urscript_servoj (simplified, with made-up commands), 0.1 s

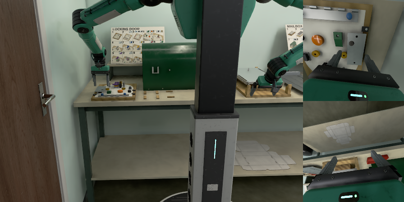R joints -17 75 -70 130 -41 -59 108, 200 -341 94, 59 0 -81, 0 100 0, 110. L joints 50 61 -82 66 82 -58 0, 548 575 68, -1 0 -100, 11 99 0, 74. Torso joints 901. Base. Camera -1178 272 532, 95 -1 -32, -2 -100 -1
right: servoj([-0.2957, 1.3055, -1.2253, 2.2762, -0.7077, -1.0266, 1.8802])
right: rq_move(0)
left: servoj([0.8768, 1.0594, -1.4308, 1.1581, 1.4394, -1.0141, 0.0036])
left: rq_move(82)
set_torso([0.901])
set_base([0.000, 0.000, 0.0000])

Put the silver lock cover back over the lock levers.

right: servoj([-0.2949, 1.3058, -1.2249, 2.2762, -0.7064, -1.0259, 1.8798])
left: servoj([0.8598, 1.0701, -1.4210, 1.1577, 1.4433, -1.0058, 0.1039])
set_base([0.000, 0.000, -0.0002])
